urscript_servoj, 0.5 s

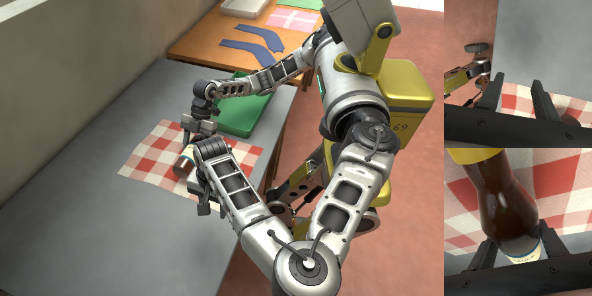R joints 37 21 -43 101 -127 85 -22, 454 -22 854, 15 47 -87, -95 31 0, 57. L joints 91 65 -95 125 -92 86 -47, 355 243 932, 0 0 -100, 95 -31 0, 42. Torso joints 405. Base. Camera 290 644 1582, 7 -69 -72, -100 -10 -1
servoj([0.6433, 0.3592, -0.7522, 1.7592, -2.2195, 1.4847, -0.3798]) # right
rq_move(122) # right
servoj([1.5944, 1.1279, -1.6626, 2.1832, -1.6055, 1.5082, -0.8281]) # left
rq_move(158) # left
set_torso([0.405])
set_base([0.000, 0.000, 0.0000])

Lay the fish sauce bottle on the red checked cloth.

servoj([0.6249, 0.3453, -0.7704, 1.7415, -2.2418, 1.4486, -0.3818]) # right
rq_move(146) # right
servoj([1.5941, 1.1289, -1.6627, 2.1847, -1.6061, 1.5077, -0.8275]) # left
set_base([0.000, 0.000, 0.0001])
